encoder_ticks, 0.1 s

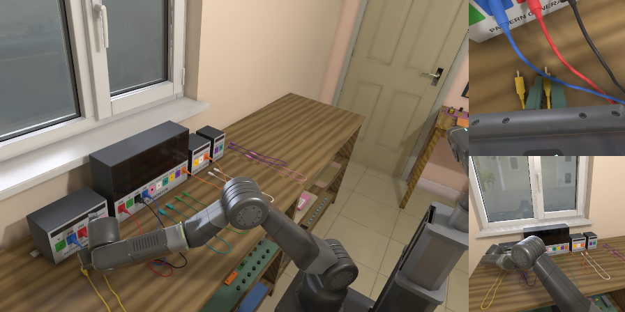R joints -47 56 50 -25 65 74, 650 425 16, 41 -13 -90, -30 -95 0, 10. Torso joints 282. Base. Camera 7 811 851, 42 -74 -52, -83 -55 11
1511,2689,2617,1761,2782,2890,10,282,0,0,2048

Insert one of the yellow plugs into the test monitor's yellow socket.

1500,2674,2631,1760,2787,2899,0,282,0,0,2048
